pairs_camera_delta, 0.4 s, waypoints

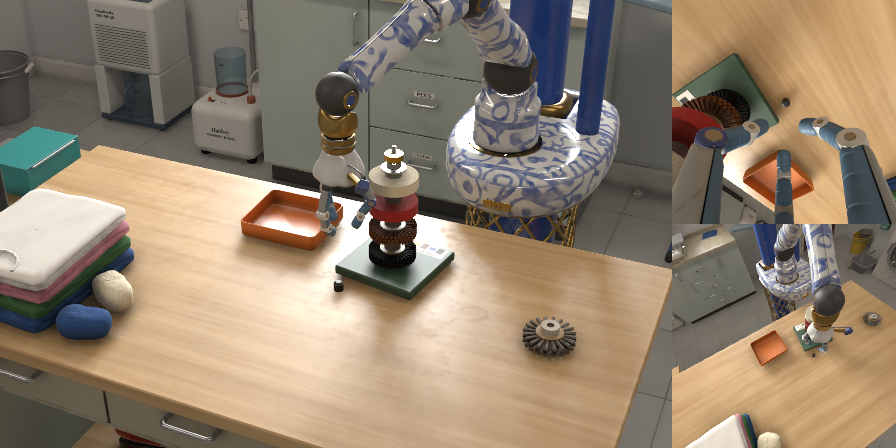R 7 -5 1858, 2 85 52, -100 -1 6, 40, tips 0 -28 146, 24 14 147, -24 14 146. Base. Camera 1105, -2 -86 -52

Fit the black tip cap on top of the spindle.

position x=+1 y=+80 z=+49 rotation rx=+0.0 ry=+0.3 rz=+0.2 thumb thumb_x=+0 thumb_y=+0 thumb_z=+0 index index_x=+0 index_y=+0 index_z=+0 middle middle_x=+0 middle_y=+0 middle_z=+0 | base forward=+0 left=+0 turn_left=+0.0
